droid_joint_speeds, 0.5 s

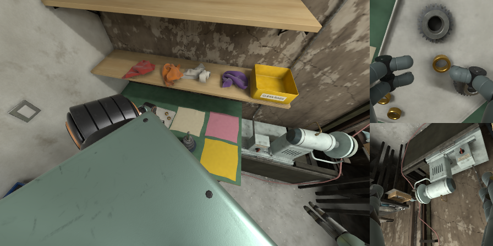R joints -27 76 141 32 -62 -32, 418 -327 1163, 57 1 -82, 0 100 1, 126, tips 0 -75 146, 12 74 147, -12 74 147. L joints -14 44 60 54 -56 -59, 261 586 835, 0 0 -100, -82 57 0, 42, tips 0 30 130, 12 -29 131, -12 -29 131. Torso joints 943. Base. Head 49 57. Camera 98 53 1691, 36 40 -84, 75 -66 0

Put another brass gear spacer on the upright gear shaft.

[-0.01, 0.02, 0.00, 0.00, 0.01, 0.02, 0.00, 0.000, 0.000, 0.000, 0.000, 0.000, 0.000, 0.000, 0.000, 0.000, 0.20, -0.04, -0.38, 0.05, 0.07, 0.05, 0.67, 0.000, 0.000, 0.000, 0.000, 0.000, 0.000, 0.000, 0.000, 0.000, 0.000, 0.000, 0.000, 0.000, 0.00, 0.00]
